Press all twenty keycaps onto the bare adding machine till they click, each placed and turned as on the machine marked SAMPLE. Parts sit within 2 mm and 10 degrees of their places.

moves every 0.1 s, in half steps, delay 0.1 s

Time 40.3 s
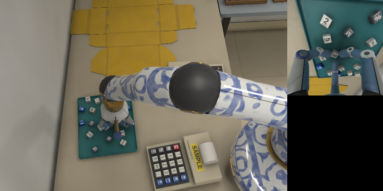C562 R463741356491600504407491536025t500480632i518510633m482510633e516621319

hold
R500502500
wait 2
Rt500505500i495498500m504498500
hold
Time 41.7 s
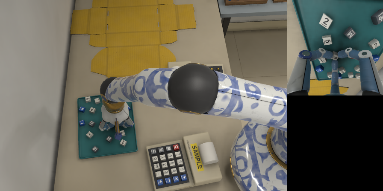C562 R463743356491600504407490536017t500485632i515508633m485508633e515622319

R500492500
R500480500
R506462502500498500500
R512442507500496500500
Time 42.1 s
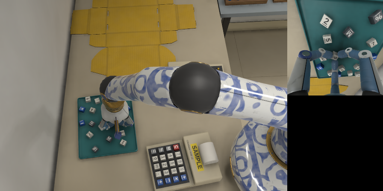C562 R463740356491600504407490536017t500485632i515508633m485508633e516621319

R530426516499494502500
R555416530499490502500
R575422543499488502500
R591432553501486503500
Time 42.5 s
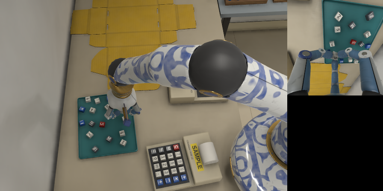C562 R471724361489599503405488531017t500485632i515508633m485508633e524607321

R600446557501486503500e564436534
R604458558500488500500
R605470561500488500500
R608480564500486500500
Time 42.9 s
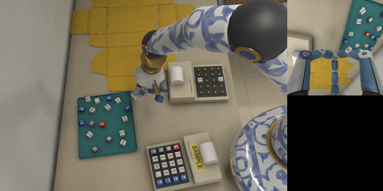C562 R493713373486599503403486521017t500485632i515508633m485508633e538592328

R610490565499486502500
R609500563499488502500
R609514563502488501500
R604528558502488501500
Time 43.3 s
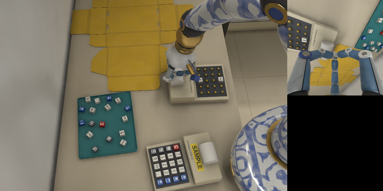C562 R516711386484599501402484511017t500485632i514508633m485508633e552586340

R594544555501486503500
R582562548501486503500i492498496
R561570535502488501500
R535568520502490501500
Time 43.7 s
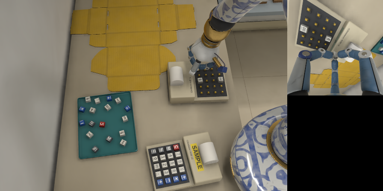C562 R536723397482598500402482501017t500485632i514508633m485508633e560589357

R516554509501494503500
R507536503501496503500
R504518501e499512513
Rt500501500i494499497m506499497e493504502
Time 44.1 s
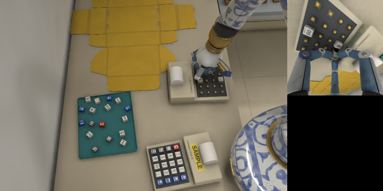C562 R539733399480598499402480496017t500485632i514508633m485508633e563596369

hold
Rm506498497
hold
R499500497
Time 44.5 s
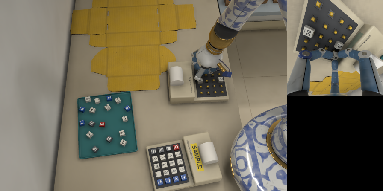C562 R539733399480598499402480496017t500485632i514508633m485508633e562597369

R501504498
R501508498
R500510500
R500510500
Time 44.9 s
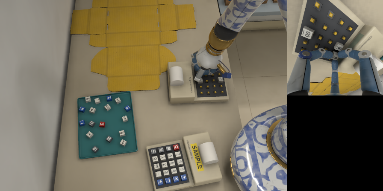C562 R539735399480598499402480496017t500485632i514508633m485508633e563597370

R500508500
hold
Rm507498496
Ri494498497
Rt500502498i493498496m508498495
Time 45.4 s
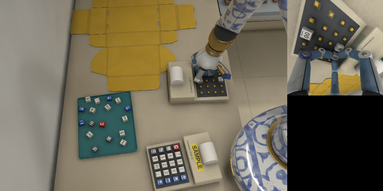C562 R539736399480598499402480496017t500485632i514508633m484508633e563598371

R500502500
Rt500501499i496499498m504499498
Rt500500501i500500501m500500501
Rt500499500i501500500m499500500
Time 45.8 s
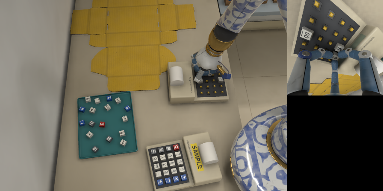C562 R539736399480598499402480496017t500485632i514508633m484508633e563598371

Rt500498500i502501500m498501500
Rt500497500i503501500m498502499
hold
Ri503502501m499501500
